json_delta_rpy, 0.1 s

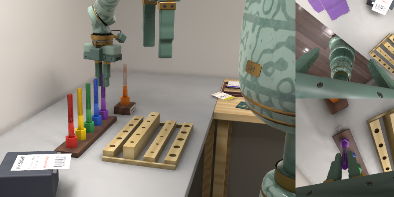R 384 -526 935, 0 0 -100, -79 62 0, 13. L 350 49 1139, 0 0 -100, 0 -100 0, 110. Base. Camera 506 709 1238, -20 -94 -28, -98 21 2

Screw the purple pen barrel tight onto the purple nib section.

{"right": {"position": {"x": -0.4, "y": 0.0, "z": 0.4}, "rotation": {"roll": 0.0, "pitch": 0.0, "yaw": -1.2}, "grip": 0.08}}
